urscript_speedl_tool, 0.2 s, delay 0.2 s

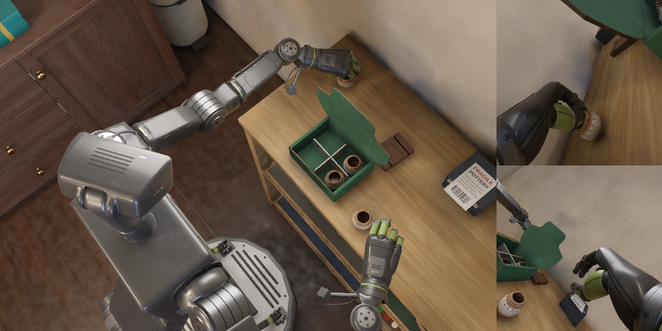R 141 1261 327, 33 63 70, 8 -76 65, 16, tips 15 31 124, 23 63 125, 6 63 125, -10 40 66, -21 39 60. L 110 1406 836, 50 85 16, -84 43 33, 0, tips 15 -39 124, 24 -53 126, 6 -53 125, -10 -40 64, -21 -39 58. Base. Camera 1450, -13 92 37, 99 14 0

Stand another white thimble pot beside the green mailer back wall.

speedl(in_tool([0.000, 0.000, 0.000, 0.00, 0.00, 0.00]), a=5) # right
rq_move(211) # right
set_thumb([0.000, 0.000, 0.000]) # right
set_index([0.000, 0.000, 0.000]) # right
set_middle([0.000, 0.000, 0.000]) # right
set_ring([0.000, 0.000, 0.000]) # right
set_little([0.000, 0.000, 0.000]) # right
speedl(in_tool([-0.014, -0.021, -0.046, 0.00, 0.00, 0.00]), a=5) # left
rq_move(255) # left
set_thumb([0.003, 0.007, 0.005]) # left
set_index([0.003, -0.007, 0.004]) # left
set_middle([0.001, -0.001, 0.005]) # left
set_ring([0.000, 0.000, -0.008]) # left
set_little([-0.001, 0.001, -0.005]) # left
set_base([0.000, 0.000, 0.00])
